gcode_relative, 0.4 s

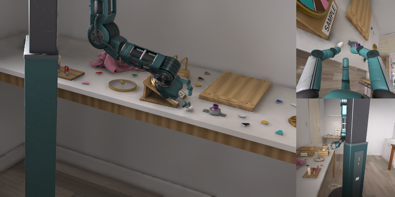R 412 -19 66, 70 40 -60, 68 -62 38, 31, tips 0 -24 153, 21 12 152, -21 12 153. Base. Camera -106 -1676 761, 20 90 -38, 98 -18 9

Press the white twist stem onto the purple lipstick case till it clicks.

G91 G1 X18.6 Y18.1 Z-26.0 A3.8 B1.6 C-1.7 S31.3
